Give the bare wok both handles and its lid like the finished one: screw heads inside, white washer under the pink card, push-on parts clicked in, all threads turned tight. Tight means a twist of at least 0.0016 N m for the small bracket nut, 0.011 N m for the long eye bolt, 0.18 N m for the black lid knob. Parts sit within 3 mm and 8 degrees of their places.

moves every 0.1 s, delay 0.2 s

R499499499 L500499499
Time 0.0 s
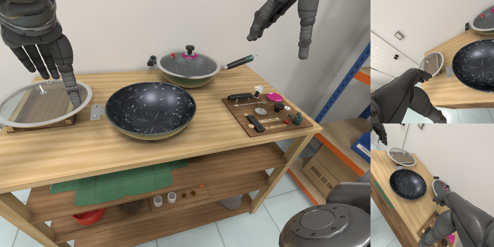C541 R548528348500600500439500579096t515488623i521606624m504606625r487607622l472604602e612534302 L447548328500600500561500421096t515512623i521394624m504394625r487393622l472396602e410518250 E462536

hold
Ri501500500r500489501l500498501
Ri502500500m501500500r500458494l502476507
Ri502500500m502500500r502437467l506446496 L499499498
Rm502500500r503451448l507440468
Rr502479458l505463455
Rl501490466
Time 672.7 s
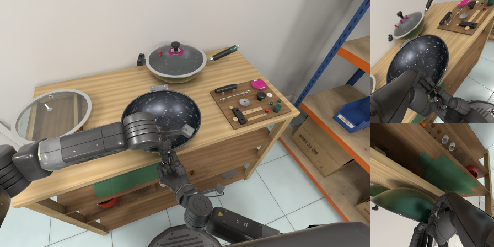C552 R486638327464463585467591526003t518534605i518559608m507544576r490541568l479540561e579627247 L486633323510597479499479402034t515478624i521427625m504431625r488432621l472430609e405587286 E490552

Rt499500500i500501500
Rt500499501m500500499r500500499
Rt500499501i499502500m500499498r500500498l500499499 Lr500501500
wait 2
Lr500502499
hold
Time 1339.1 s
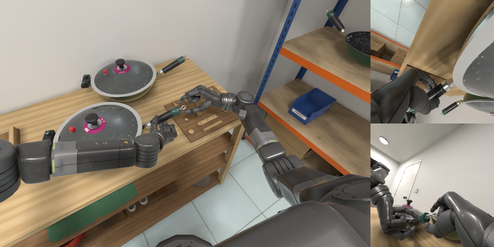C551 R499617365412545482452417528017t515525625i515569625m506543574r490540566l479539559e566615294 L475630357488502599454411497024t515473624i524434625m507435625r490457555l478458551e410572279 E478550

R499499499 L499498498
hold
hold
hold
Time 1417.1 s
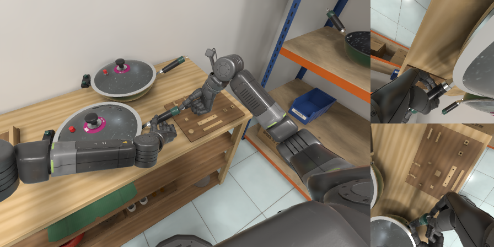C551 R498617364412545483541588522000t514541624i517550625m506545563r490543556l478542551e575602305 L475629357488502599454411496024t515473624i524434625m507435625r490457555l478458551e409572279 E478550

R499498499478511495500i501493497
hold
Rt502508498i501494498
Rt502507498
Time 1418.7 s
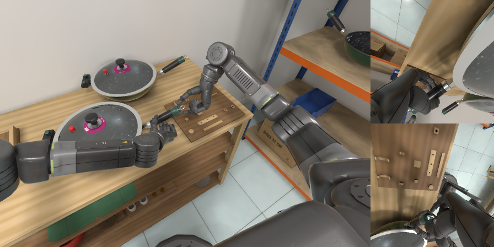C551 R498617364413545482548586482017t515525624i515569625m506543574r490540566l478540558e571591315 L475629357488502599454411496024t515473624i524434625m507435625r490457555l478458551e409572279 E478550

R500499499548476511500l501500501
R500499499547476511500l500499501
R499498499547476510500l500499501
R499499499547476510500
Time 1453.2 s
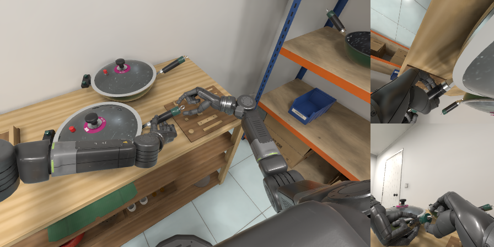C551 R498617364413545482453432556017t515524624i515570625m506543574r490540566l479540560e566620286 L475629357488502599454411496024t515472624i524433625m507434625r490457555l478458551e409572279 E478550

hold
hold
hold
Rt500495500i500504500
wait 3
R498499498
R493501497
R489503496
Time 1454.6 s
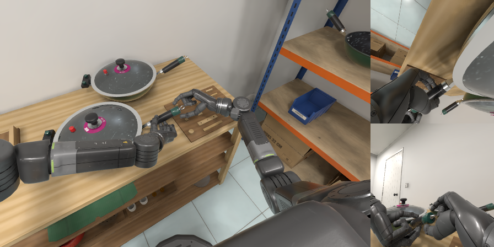C551 R494619363412545482453432556024t515520624i515574625m506544574r490540566l479540560e564621286 L475629357488502599454411496024t515472624i524433625m507434625r490457555l478458551e409572279 E478550

hold
hold
Rm501500501
hold
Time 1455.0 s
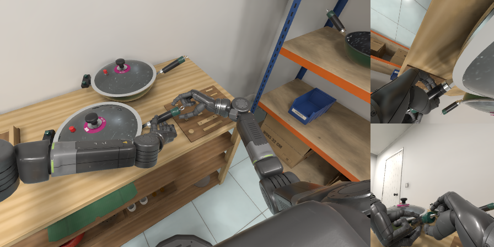C551 R493620363413545482453432556024t515520624i515574625m506544574r490540566l479540560e563621285 L475629357488502599454411496024t515473624i524433625m507434625r490457555l478458551e409572279 E478550

Rt500506500i500495500 Lt501477492i499510497m499516493r500500501l500500501
Lt503464484i498517495m498522490
Ri500495500m499500500 Lt504460481i497519494m498523489
Rt500504500i500495500 Li497518494l501500500
Rt500499500i500495500
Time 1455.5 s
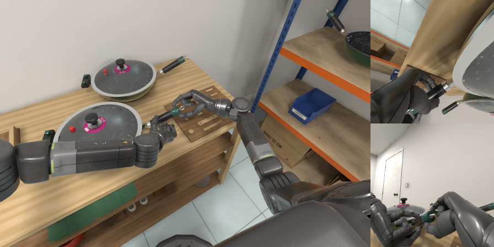C551 R493619363413545482453432556017t515524624i515569625m507544574r490540566l479540560e563621285 L475629357488502599454411496022t515472624i524435625m505435625r490457556l478458552e409572279 E478550

Rt500505499i500494499 Lr500500499l500500499
Rt502521493i503481493m500500498r500501498l500500498
Rt503532489i504473489m500500497r500500497
Rt503530489m500500497r500500497l501500497
Rt502527491i504475491m500500497r500500497
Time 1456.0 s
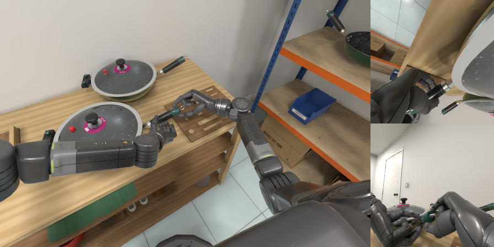C551 R493619363413545482453432556014t515526624i515566625m506544574r490540566l479540559e564621285 L475629357488502599454411496022t514472624i523435625m502435625r490457556l478458551e409572279 E478550

Rt501519495i503482495m500500497r500500497l501500498
Rm500500497r500500497l500500498
Ri503482494m500500497r500500497l500500498
Rm500500497r500500497l500500498
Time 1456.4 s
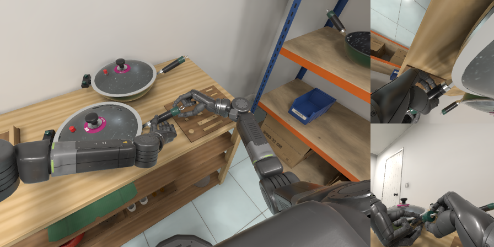C551 R493619363413545482453432556013t515527624i515566625m506544570r490540562l479540556e564621285 L475629357488502599454411496022t514472624i523435625m502435625r490457556l478458551e409572279 E478550

hold
Rm500500497r500501498l500501498
hold
hold
R498500499m500501499r500501499l500501499 L502498499t504460481
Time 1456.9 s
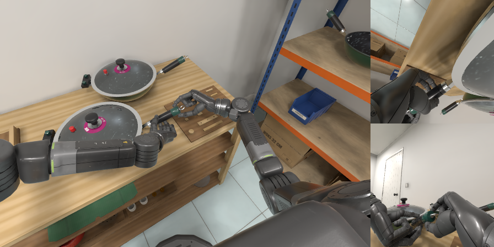C551 R493619363413545482453432556014t515527624i515566625m506544565r490540558l479540552e564621285 L475629357488502599454411496022t514472624i523435625m502435625r490457556l478458551e409572279 E478550

R496501498 L503498499
R495501497 L504497499
R494502497t502523492i504478492r499501499 L505496499
R494502497500499499500t503527490i505474490
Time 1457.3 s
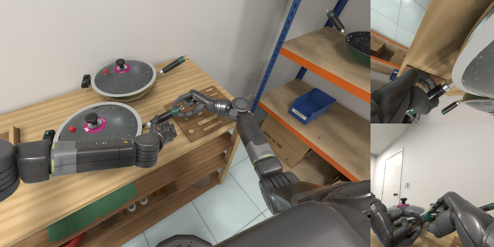C551 R493620363412545482454432556014t515527624i515566625m506545563r490541557l478542551e563621285 L475629358487502599454411496022t514472624i523435625m502435625r490457556l478458551e409572279 E478550

Rt503531488i505471488r499502499
Rt504534486i505467485
Rt505537484i504463482
Rt505539482i505462480
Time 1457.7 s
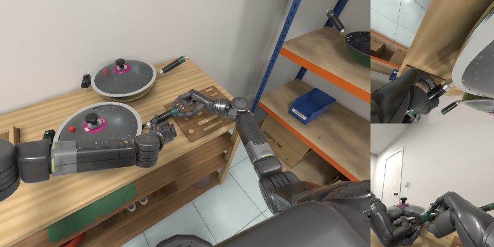C551 R492620363413546482453432556013t515528624i518566625m506545563r490543556l478542551e563621286 L475629357487503599455411496022t514472624i523435625m502435625r490457556l478458551e410572279 E478550

Rt506539482i507462481
hold
hold
R493502496 L506496499
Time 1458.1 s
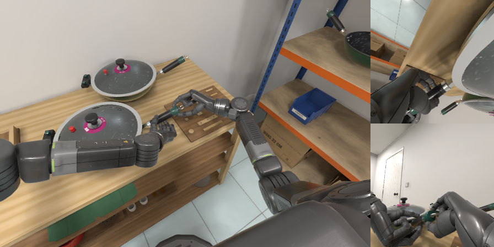C551 R492620363413546482453432556013t514528624i516566625m506545563r489543556l478542551e563621286 L475629358487503599455411496022t514472624i523435625m502435625r490457556l478458551e410572279 E478550

R491503496 L507495499
R490505495 L508495499
R489506494 L509495500t502460480i498519493m503523488
R489506494 L509495499
hold
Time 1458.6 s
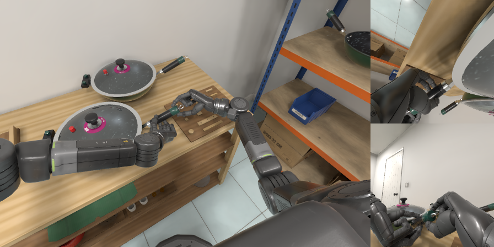C551 R492620363413545482453432556012t514528624i516566625m506545563r489543556l478542551e563621286 L475629358486503599455411496022t515472624i524435625m502435625r490457556l478458551e410572280 E478550

Lt505460481m507519492
hold
hold
L506496499t501461482m499521490
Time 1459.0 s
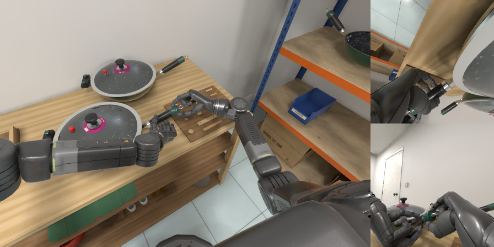C551 R492620363413545483453432556012t514529623i516567625m506545563r489543556l478542551e562621286 L475629358487503599455411496022t518472624i525435625m505436625r490457556l478458551e410572280 E478550

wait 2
R492503495 L505497499
R495502496 L504497498
R498500496 L502498498
R500499497
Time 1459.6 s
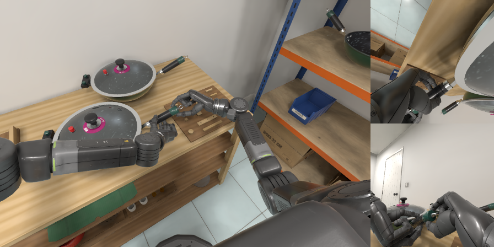C551 R491620363413545482453432556012t513529623i516567625m506545563r489543556l478542551e562621286 L475629358487502599454411496022t520473624i526435625m508436625r490457556l478458551e409572280 E478550

Li496517494m498522489
L501498499
L501499499
Lm494523488
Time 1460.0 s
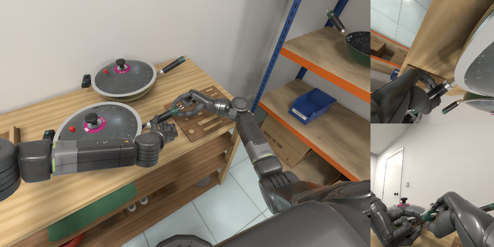C551 R492620363413546482453432556012t514528624i516567625m506545563r489543556l478542551e563621286 L476628358488502599454411496022t520473624i525435625m510436625r490457556l478458551e410572280 E478550

hold
hold
hold
hold
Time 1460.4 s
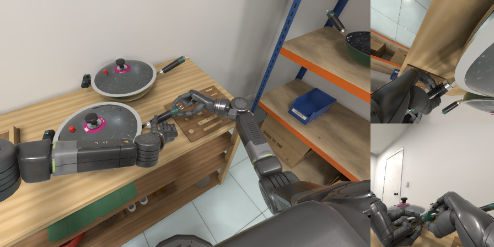C551 R492620363413546482453432556012t514528624i516567625m506545563r489543556l478542551e563621286 L476629358488502599454411496022t519473624i525435625m508436625r490457556l478458551e410572280 E478550

Rt503521493i503479493
Rt501500500i500499500
Rt500499500i500501500 Lt502460481i498516494
Rt500499500i500501500
Rt500499500i500502500 L501498499
Rt500498500i500502500 Li497514495
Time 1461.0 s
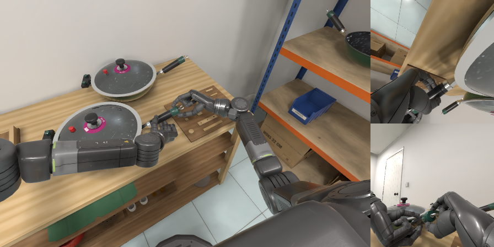C551 R492620363413546482453432556016t513526624i516568625m506545563r489543556l478542551e563621286 L476629358488502599454411496022t519473624i525435625m508436625r490457556l478458551e410572280 E478550

Rt501494500i499505500m500499504r500498504l501498502
Rm500497505r500499503l501497503
Rt501497500i499501500m500499509r500498507l500498505
Rl500500504
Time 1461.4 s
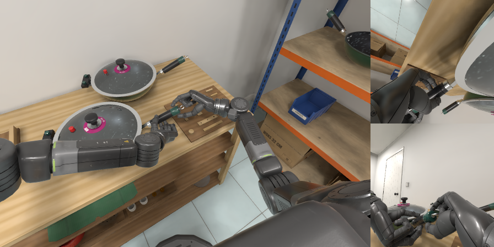C551 R492620363413546482453432556020t513523624i516571626m506544564r490542557l478541552e563621286 L476629358488502599454411496022t519473624i526435625m508436625r490457556l478458551e410572280 E478550

Rm500500506r500500504l501500503
Rm500501507r500500502l501500502
Rm500502507r500500502
Rl500500502
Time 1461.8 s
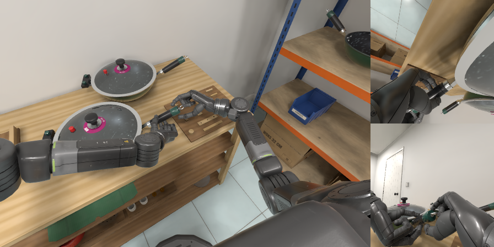C551 R492620363413546482453432556023t514520624i515573626m506543572r490541563l478539557e563621286 L476628358488502599454411496022t520473624i526435625m508436625r490457556l478458551e410572280 E478550

Rm500502504
hold
hold
R504496499505498501500m499501501
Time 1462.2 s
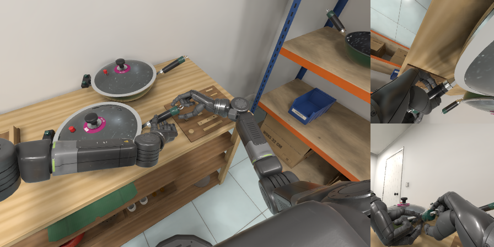C551 R493620363413546482453432556023t514520624i515573626m506544578r490541565l478539559e563621286 L476628358488502599454411496022t520473624i526435625m508436625r490457556l478458551e410572280 E478550

R509494500509496503500
R511492502511495503500m499499499
R511493502510495502500m500498497
R507495501507497502500
